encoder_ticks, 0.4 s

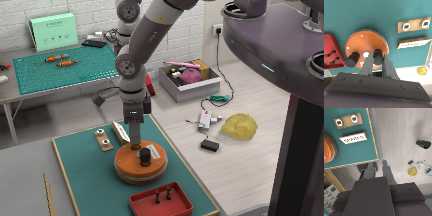R joints 13 27 35 102 0 16 -12, 390 -263 152, 0 0 -100, 0 -100 0, 26. L joints -31 52 28 66 0 33 -167, 459 -55 100, 0 0 -100, -32 -95 0, 27. Torso joints 818. Base. Camera 717 758 755, -32 -77 -56, -92 39 -1
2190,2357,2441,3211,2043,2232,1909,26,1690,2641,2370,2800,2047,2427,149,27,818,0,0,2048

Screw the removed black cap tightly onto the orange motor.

2190,2357,2441,3211,2043,2231,1909,26,1689,2643,2370,2799,2047,2428,145,41,818,0,0,2048
